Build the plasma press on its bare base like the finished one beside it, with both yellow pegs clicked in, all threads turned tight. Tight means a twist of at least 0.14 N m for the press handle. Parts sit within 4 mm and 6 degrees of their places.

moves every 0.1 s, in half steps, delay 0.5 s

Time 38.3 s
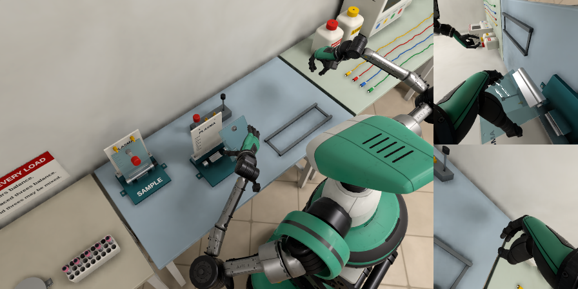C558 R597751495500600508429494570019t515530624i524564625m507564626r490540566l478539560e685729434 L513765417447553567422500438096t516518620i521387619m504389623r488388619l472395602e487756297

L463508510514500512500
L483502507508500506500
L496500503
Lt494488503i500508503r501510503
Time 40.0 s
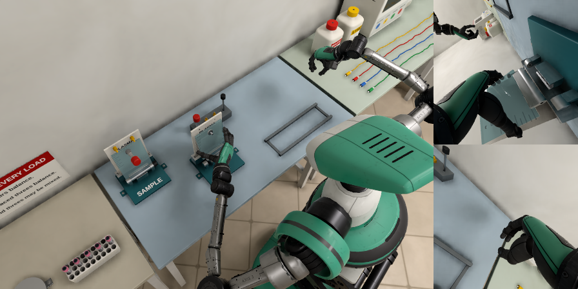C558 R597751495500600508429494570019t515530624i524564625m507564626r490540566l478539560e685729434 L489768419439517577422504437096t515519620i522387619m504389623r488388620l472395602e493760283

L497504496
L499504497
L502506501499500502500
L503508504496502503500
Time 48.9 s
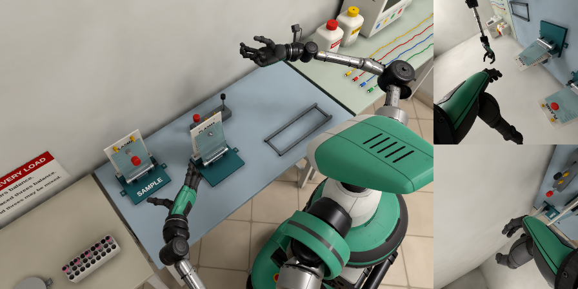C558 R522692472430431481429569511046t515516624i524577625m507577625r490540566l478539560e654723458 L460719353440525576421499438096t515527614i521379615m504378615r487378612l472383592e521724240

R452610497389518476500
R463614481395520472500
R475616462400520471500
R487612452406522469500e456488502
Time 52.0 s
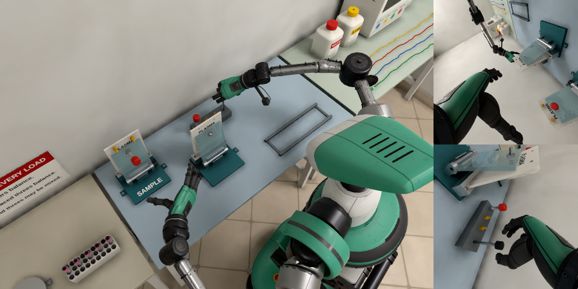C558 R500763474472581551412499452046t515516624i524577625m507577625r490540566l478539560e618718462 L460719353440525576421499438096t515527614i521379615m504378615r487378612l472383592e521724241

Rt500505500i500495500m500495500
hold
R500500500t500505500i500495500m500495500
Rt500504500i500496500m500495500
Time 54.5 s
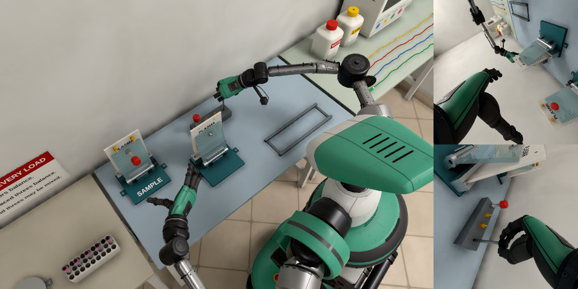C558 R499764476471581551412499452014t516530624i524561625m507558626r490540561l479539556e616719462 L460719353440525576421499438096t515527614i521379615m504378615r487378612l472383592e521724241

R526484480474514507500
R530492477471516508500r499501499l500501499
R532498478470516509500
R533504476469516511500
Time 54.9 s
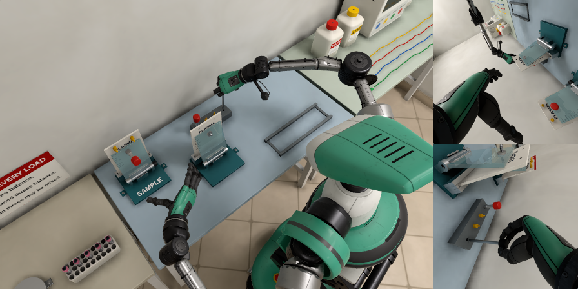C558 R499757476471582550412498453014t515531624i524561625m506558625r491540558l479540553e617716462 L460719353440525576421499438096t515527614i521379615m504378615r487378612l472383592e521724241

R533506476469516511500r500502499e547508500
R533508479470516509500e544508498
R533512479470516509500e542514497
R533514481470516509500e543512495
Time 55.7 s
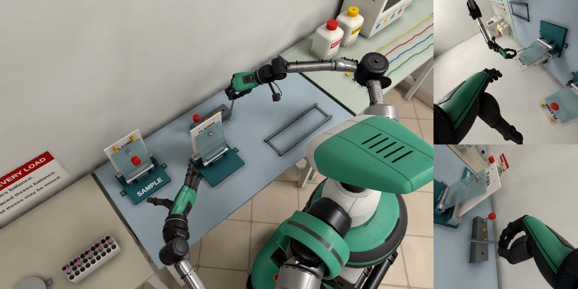C558 R510754466468592524406473477014t515530624i524561625m506558625r490542556l478541551e633719462 L460719353440525576421499438096t515527614i521379615m504378615r487378612l472383592e521725241

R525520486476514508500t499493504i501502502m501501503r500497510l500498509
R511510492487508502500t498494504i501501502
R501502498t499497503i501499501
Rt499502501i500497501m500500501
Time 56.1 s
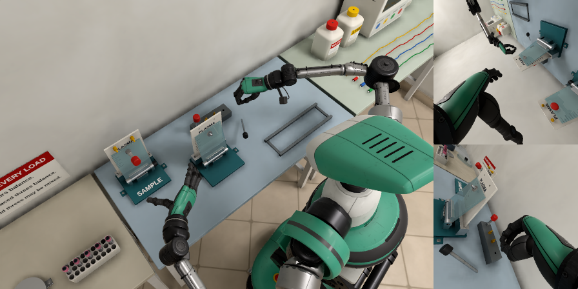C558 R518759461462592506407462498000t517544620i523554623m506550622r490543556l478541551e643722461 L460719353440525576421499438096t515527614i521379615m504378615r487378612l472383592e521725241

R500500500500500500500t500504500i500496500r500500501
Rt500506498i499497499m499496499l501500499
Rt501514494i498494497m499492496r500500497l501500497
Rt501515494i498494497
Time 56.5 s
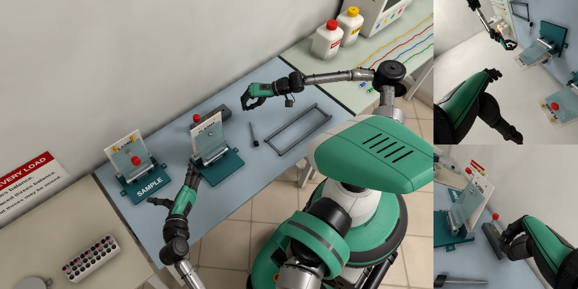C558 R523763458457590494410458514000t516540623i523555625m507551624r490540563l478539558e649725459 L460719353440525576421499438096t515527614i521379615m504378615r487378612l472383592e521725241

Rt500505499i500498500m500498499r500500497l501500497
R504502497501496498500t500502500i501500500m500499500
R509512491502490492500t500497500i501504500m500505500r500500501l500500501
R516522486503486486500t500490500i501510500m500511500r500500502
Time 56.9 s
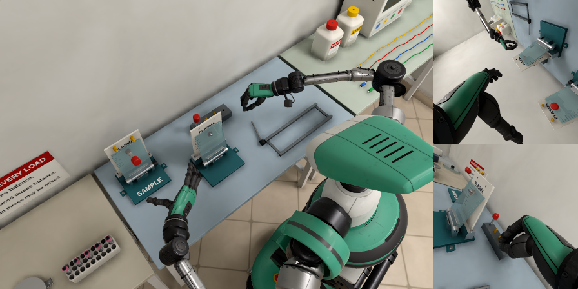C558 R523763458457590494410458514000t515541624i524552625m507551626r490540566l478539560e649725459 L460719353440525576421499438096t515527614i521379615m504378615r487378612l472383592e521725241

R524532481505480482500t500487500i501511500m500513500r500501503
R528538476505474478500i500508500r500500502l500500502
R531542475506474476500r500500502
R528542476505474478500
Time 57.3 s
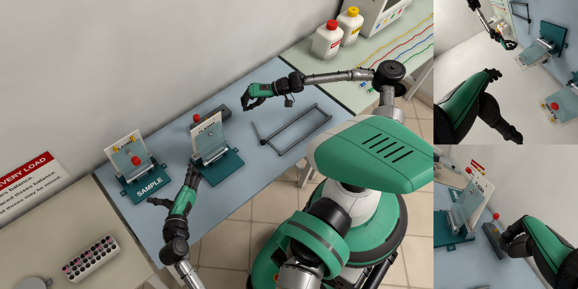C558 R523763457458590494410459513000t515542624i524552625m506550625r490540562l479539556e649725459 L460719353440525576421499438096t515527614i521379615m504378615r487378612l472383592e521725241

R528546476505474478500
R525546477505474478500
R519546481505476478500
R515542485504480479500
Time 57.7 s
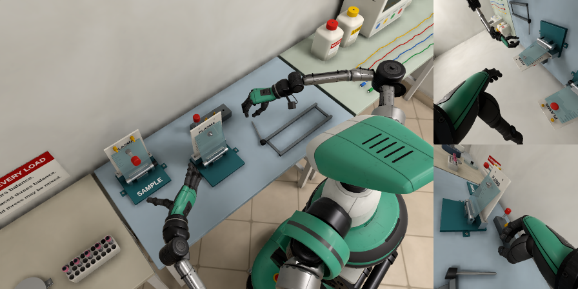C558 R528770453471595491404471498017t515531624i525563625m506563625r490540565l479539558e649725459 L460719353440525576421499438096t515527614i521379615m504378615r487378612l472383592e521725241

R510534489503484486500
R505522496502488492500
hold
R502500501501500498500
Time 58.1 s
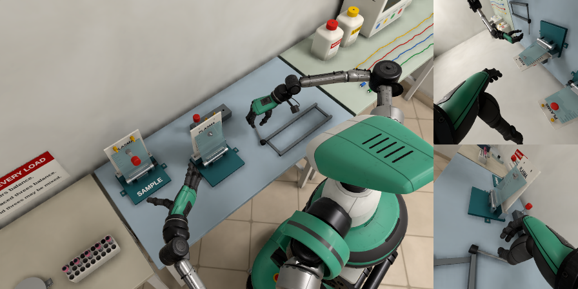C558 R535780448489599492403488478020t516529624i524564625m506564625r490540566l479539559e646726460 L460719353440525576421499438096t515527614i521379615m504378615r487378612l472383592e521725241

hold
hold
R499518497e497498501
R499534497e490502502
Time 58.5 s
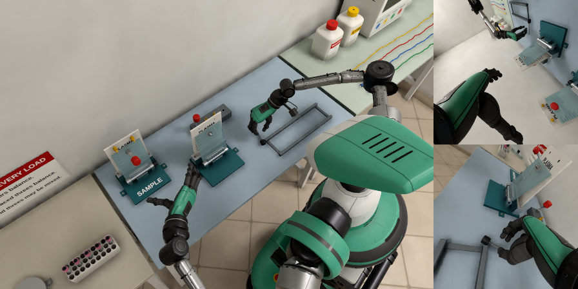C558 R538788446501600493406499466020t516529624i524564625m506564625r490540566l479539559e641727462 L460719353440525576421499438096t515527614i521379615m504378615r487378612l472383592e521725241

R501534498
R501526498
R501520498
R501514498
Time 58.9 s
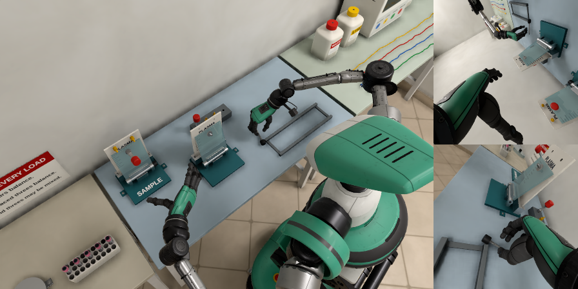C558 R538788446502600494406500466020t516529624i524564625m506564625r490540566l479539559e641727462 L460719353440525576421499438096t515527614i521379615m504378615r487378612l472383592e521725241

hold
hold
Rt499502500i500498500m500498500
Rt499504500i500496500m500495500
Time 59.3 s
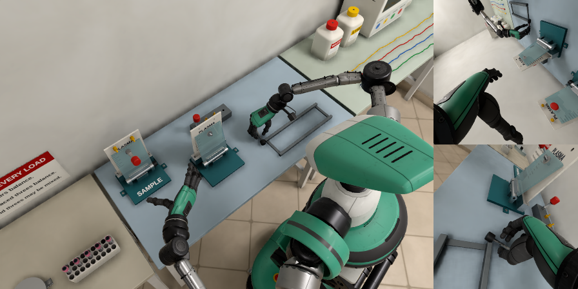C558 R538794446502600494406500466020t516529624i524564625m506564625r490540566l479539559e640728462 L460719353440525576421499438096t515527614i521379615m504378615r487378612l472383592e521725241

hold
Rt500504500i500496500m500496500
Rt500503500i500496500m500496500
Rt500503500i500496500m500496500
Rt500503500i500496500m500496500
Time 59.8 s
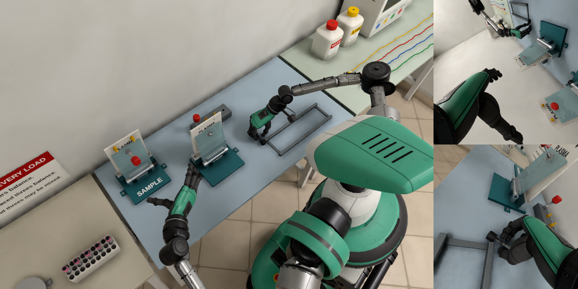C558 R538796445502600494406500466019t515529624i524563625m506563625r490540566l479539559e640729462 L460719353440525576421499438096t515527614i521379615m504378615r487378612l472383592e521725241

Rt500499500i500495500m500499500
Rt500502500i499499500
Rt501507498i499498499m500498499r500500498l500500499
Rt501513496i498496498m500496498r500500497l500500497
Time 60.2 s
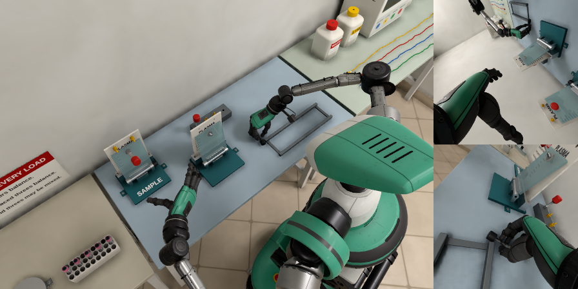C558 R538796445502600494406500466009t515534624i524558625m506557625r490540566l479539559e640729462 L460719353440525576421499438096t515527614i521379615m504378615r487378612l472383592e521725241

Rt501513496i499495498l501500497
Ri499494498m499494498r500500497
R499494502r500500497l501501498
R496486507r500500497l500500498
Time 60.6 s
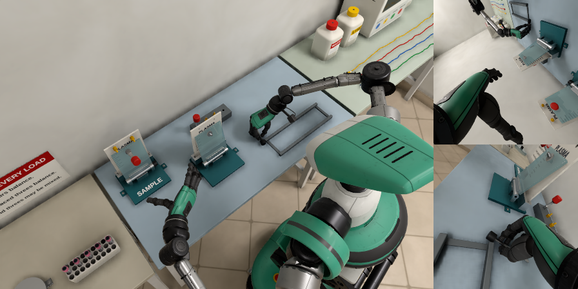C558 R538796445502600494406500466006t515534624i524555626m506555625r490540566l479539559e640729462 L460719353440525576421499438096t515527614i521379615m504378615r487378612l472383592e521725241

R488478519500496500500r500500497l500500498
R481474528500492500500r500500497l500500498
R477480535499484502500
R476490537499476502500r500501498l500501498
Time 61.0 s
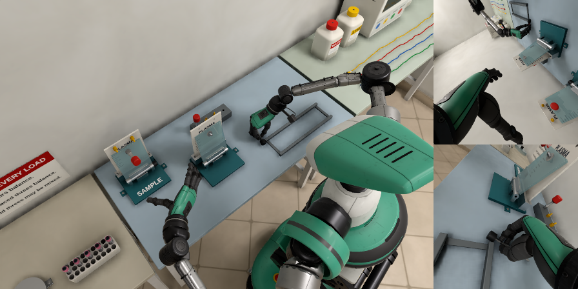C558 R538796445502600494406500466004t515537624i524556625m507555624r490540563l479539556e640729462 L460719353440525576421499438096t515527614i521379615m504378615r487378612l472383592e521725241

R477496535499472502500
R479498532499468502500
R488500519499452502500r499501499l500501499e448508500
R497498505500434504500e442508499
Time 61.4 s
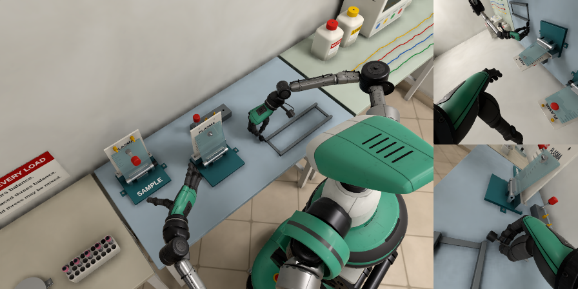C558 R536792449503600494407500463004t515537624i524555625m506555625r491540559l479540554e638728462 L460719353440525576421499438096t515527614i521379615m504378615r487378612l472383592e521725241

R500498500499426506500
R500502500497426505500r500502499
R498500499497426505500
R500500500500424504500e422502482
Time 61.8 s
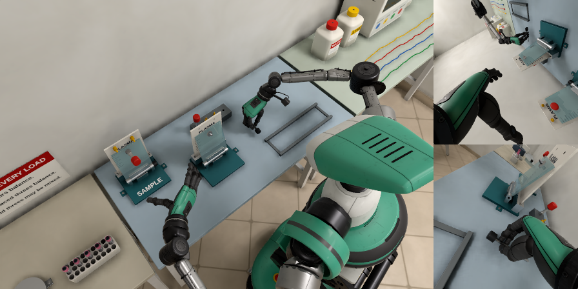C558 R531791457503600493417498445004t515537624i524555625m506555625r491541557l479541552e629730463 L460719353440525576421499438096t515527614i521379615m504378615r487378612l472383592e521725241

R500500500500424504500
R500500500500428504500
R501510498505444498500
R499518497512462495500
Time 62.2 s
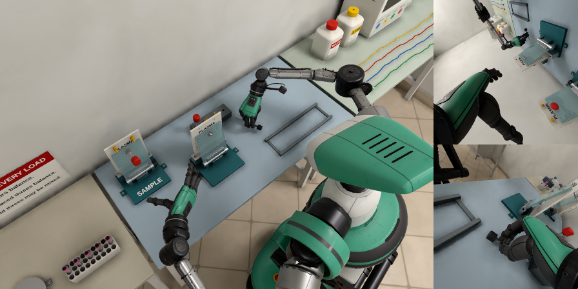C558 R530791457502600493456495411004t515537624i524555625m506555625r490542556l478542551e615733462 L460719353440525576421499438096t515527614i521379615m504378615r487378612l472383592e521725241

R500520500512474495500e471494487
R500516500509480496500
R500512500505488498500
R501508498503496499500
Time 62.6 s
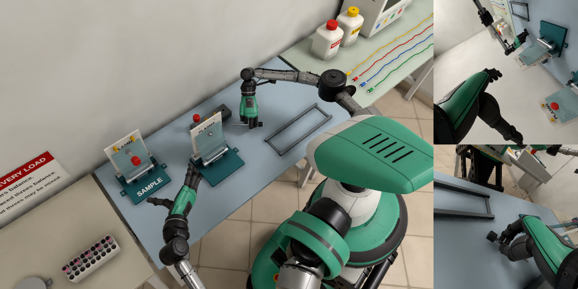C558 R530791457502600493510493401003t515537624i524555625m506555625r490543556l478542551e599734458 L460719353440525576421499438096t515527614i521379615m504378615r487378612l472383592e521725241

R501504498
R500502500
hold
hold
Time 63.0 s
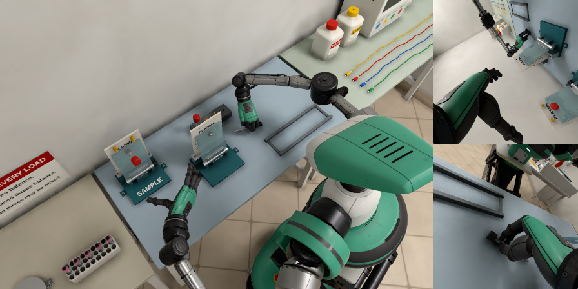C558 R530795457506600501532499405003t515537624i524555625m506555625r490543556l478542551e592734454 L460719353440525576421499438096t515527614i521379615m504378615r487378612l472383592e521725241

R500502500500502500500t500506498i499497499m500498499
R500498500500504500500t500501500i500500501m500499500
R500492500500508500500t500499500i500501500m500501500
R500484500502512501500t500499500i500502500m500502500
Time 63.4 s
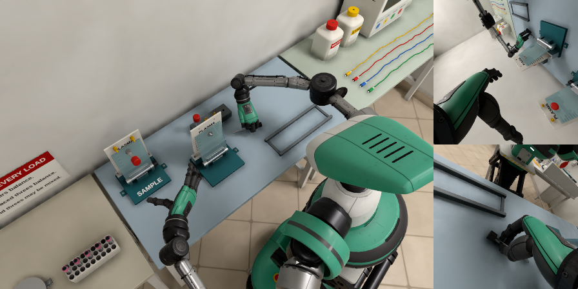C558 R530796457506600502534500406003t515536624i524555625m506554625r490543556l478542551e591734454 L460719353440525576421499438096t515527614i521379615m504378615r487378612l472383592e521725241

R500474500502516501500t500498499i500502499m500502499
R502466501502524501500t500498500i500503500m500503500
R500464500502530501500t500492500i500509500m500509500r500499502l500499501
R500466500502540501500t500487501i500514500m500514501r500498506l500498505
R500478500504562502500t500484500i500517499m500517500r500499504l500499504e560484523
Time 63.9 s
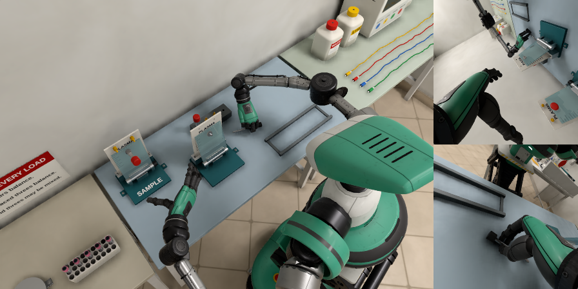C558 R530795457507600502531500405006t515535624i524556626m506555625r490543556l478542551e592734454 L460719353440525576421499438096t515527614i521379615m504378615r487378612l472383592e521725241

R502492501506584501500t500489500i500512500m500512500r500499502l500499502e584486526
R502498501506596501500i500506500r500498504l501498503e594490522
R502500501505600503500
R500498500506598505500
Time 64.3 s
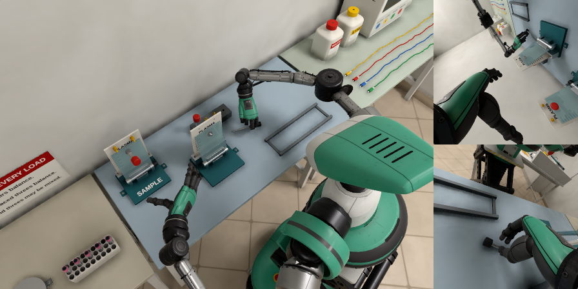C558 R530789457506600502515501401014t515531624i524561626m506560625r490543556l478541551e598731457 L460719353440525576421499438096t515527614i521379615m504378615r487378612l472383592e521725241

R500500500507596504500r500500502l500500501e582478502
R501500498505592503500l500501501
R501498498505588503500r500501501
R501500498505586503500r500501501l500501501
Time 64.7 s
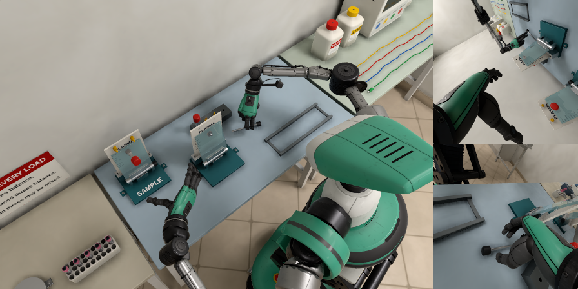C558 R530786457507600503467505406044t515517624i524577625m506576625r490541561l478540555e613729462 L460719353440525576421499438096t515527614i521379615m504378615r487378612l472383592e521725241

R499500497505586503500
R500500500505588503500
R500498500505590503500
R498498499506594501500
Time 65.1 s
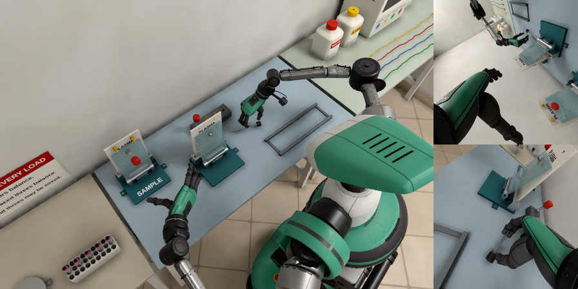C558 R530786458507600503409508460046t515516624i524577625m506577625r490539565l479538558e630725463 L460719353440525576421499438096t515527614i521379615m504378615r487378612l472383592e521725241

R497500501506598501500
R503500504503586506500
R517500507494554515500
R528502510487526525500
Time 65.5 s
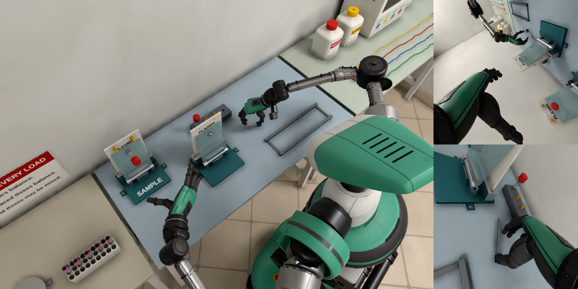C558 R530786457507600502403506523046t515516624i524577625m506577625r490540566l478539559e634722463 L460719353440525576421499438096t515527614i521379615m504378615r487378612l472383592e521725241

R534504513484516530500
R536504514484516530500
R534502513484516530500
R532504512486514531500
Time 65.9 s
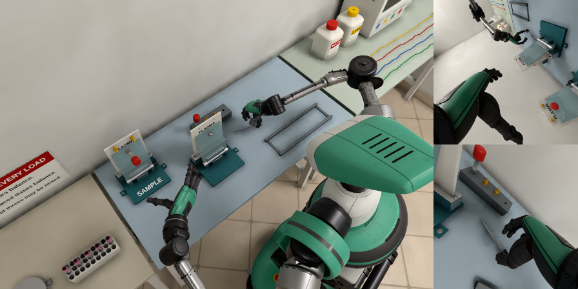C558 R530786457504600501439502579046t515516624i524577625m506577625r490540566l478539559e624723463 L460719353440525576421499438096t515527614i521379615m504378615r487378612l472383592e521725241

R533504510486514531500
R531504509485512528500
R525504508488510523500
R515502506493508514500
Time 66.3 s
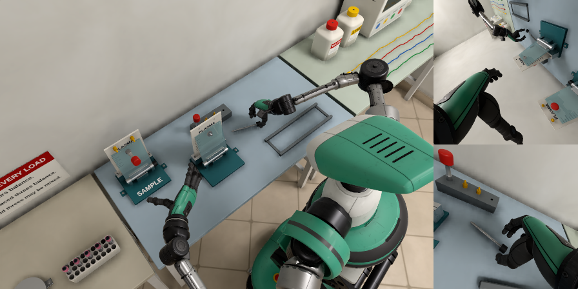C558 R536787460483598492453499588046t515516624i524577625m506577625r490540566l478539559e638726462 L460719353440525576421499438096t515527614i521379615m504378615r487378612l472383592e521725241

R505500503496504507500
R500500500
hold
hold
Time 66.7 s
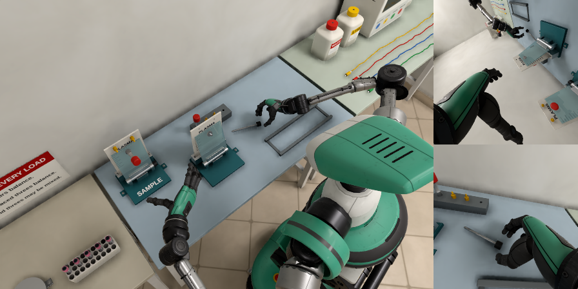C558 R542787462460590484463499593046t515516624i524577625m506577625r490540566l478539559e654729457 L460719353440525576421499438096t515527614i521379615m504378615r487378612l472383592e521725241

hold
hold
R500500500
R500502500
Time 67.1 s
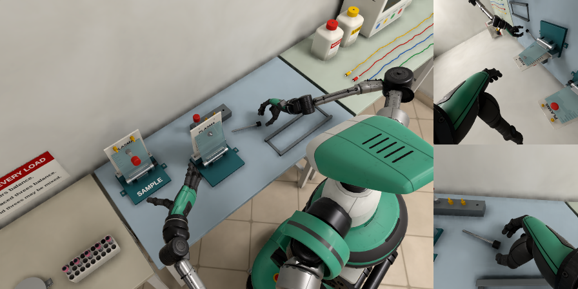C558 R544787462453586483466500594046t515516624i524577625m506577625r490540566l478539559e658730456 L460719353440525576421499438096t515527614i521379615m504378615r487378612l472383592e521725241

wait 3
R489514499501510498500t500505500i500496500m500496500
R480528499501518498500i500495500
R479530498500514500500t500505500i500495500m500496500
R484524496t500504500i500495500m500496500
R488516496t500504500i500495500m500496500
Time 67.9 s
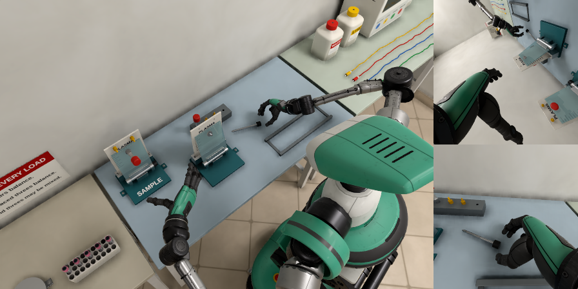C558 R544788462453587483466500594046t515516624i524577625m506577625r490540566l478539559e658730456 L460719353440525576421499438096t515527614i521379615m504378615r487378612l472383592e521725241

R495512497t500504500i500495500m500496500
R496506498t500504500i500495500m500496500
Rt500505500i500495500m500496501e495494502
Rt500505500i500495500m500496501
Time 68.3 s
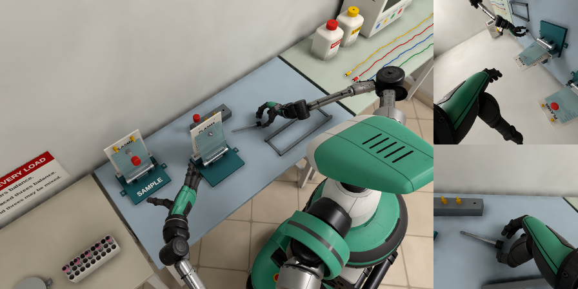C558 R541792462452587487473500596039t515520624i524573625m506574625r490540566l478539559e652731458 L460719353440525576421499438096t515527614i521379615m504378615r487378612l472383592e521725241

R501502498500500500500t500505500i500495500m500496500
Rt500505500i500495500m500495500
Rt500500499i500499500m500495500
Rt500502499i499498499m500499500
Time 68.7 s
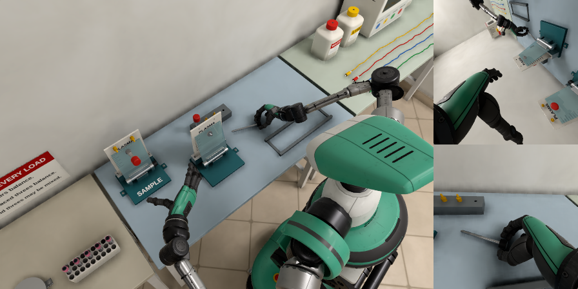C558 R539795462452587487474500597027t515525625i524566625m506568625r490540566l478539559e649733459 L460719353440525576421499438096t515527614i521379615m504378615r487378612l472383592e521725241

R500502500t501510497i499495498m500497498r500500499
R500494500t502519495i498491497m499494497r500500497l501500497
R500484500t502524492i498489496m499491496
R500472500t502519494i498490497m500492497r500500497
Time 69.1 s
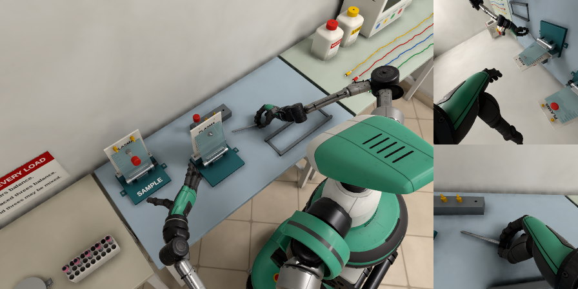C558 R538795462452587488475500597018t515530625i524562626m506564625r490540566l478539559e649732459 L460719353440525576421499438096t515527614i521379615m504378615r487378612l472383592e521724241

R500466500t501514496i499491498m500494498r500500497l501501498
R500466500r500500497l501501498
R500466500r500500497l500500498
R499468497504496502500m500493497r500500497l500500498
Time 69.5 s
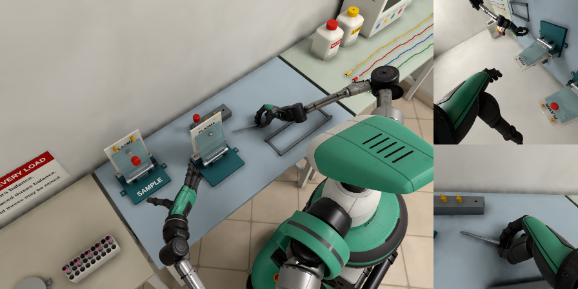C558 R538795462452587487475500597016t515531624i524561625m506562625r490540565l479539559e649732459 L460719353440525576421499438096t515527614i521379615m504378615r487378612l472383592e521725241

R499472493508490506500
R497480485514484512500t502516495i498492497r500501498l500501498
R494492477518480514500t503518494i498491496m499492496
R492504473519478515500t503520493i498490496m499491496r499501498
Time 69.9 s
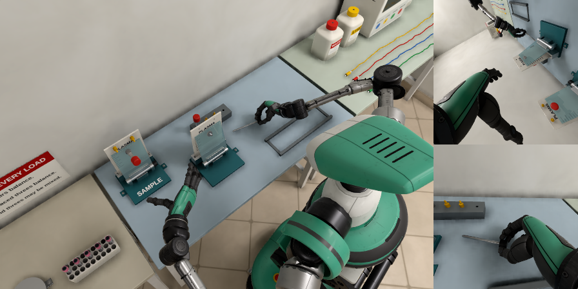C558 R538788462452587487475500597015t514531624i524560626m506563625r490540561l479540555e650730459 L460719353440525576421499438096t515527614i521379615m504378615r487378612l472383592e521724241

R492512471521478516500t503521493m499490496l500501499
R492516471521478516500m500491496r499501499
R492516473521478516500
R493518478519478515500t503518494i498491497m500492497r500502499
